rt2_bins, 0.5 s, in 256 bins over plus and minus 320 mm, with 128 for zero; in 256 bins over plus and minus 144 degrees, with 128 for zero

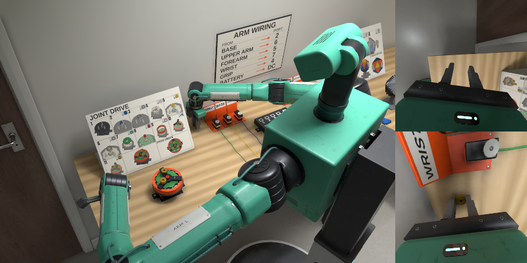R 703 -150 821, 0 0 -100, -97 23 0, 24. L 509 504 945, 30 17 -94, 86 -48 18, 36. Base. Camera -191 769 1996, 50 -52 -69, -72 -70 1

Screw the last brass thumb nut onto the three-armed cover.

0 94 123 144 128 128 128 254 128 128 128 128 128 128 172 128 128 128
